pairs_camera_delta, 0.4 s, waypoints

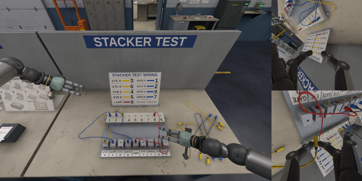R 217 271 660, -51 10 86, -84 -27 -47, 9, tips 0 -16 145, 23 83 143, 0 10 146, -23 81 144. L -364 -5 675, 72 31 62, -62 -9 78, 23, tips 0 21 145, 23 -102 129, 0 -19 147, -23 -99 133. Base. Head 0 45. Camera 790, 0 -70 -71

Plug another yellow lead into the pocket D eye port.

R: position x=-27 y=+9 z=-9 rotation rx=+11.1 ry=+0.1 rz=-13.0 grip=-9 thumb thumb_x=+0 thumb_y=+7 thumb_z=-3 index index_x=+0 index_y=+5 index_z=-4 middle middle_x=+0 middle_y=-9 middle_z=-3 ring ring_x=+0 ring_y=+0 ring_z=+0 | L: position x=+0 y=+0 z=+1 rotation rx=+0.1 ry=-0.1 rz=+0.0 grip=+1 thumb thumb_x=+0 thumb_y=+0 thumb_z=+0 index index_x=+0 index_y=+0 index_z=+0 middle middle_x=+0 middle_y=+0 middle_z=+0 ring ring_x=+0 ring_y=-3 ring_z=-3 | base forward=+0 left=+0 turn_left=+0.0
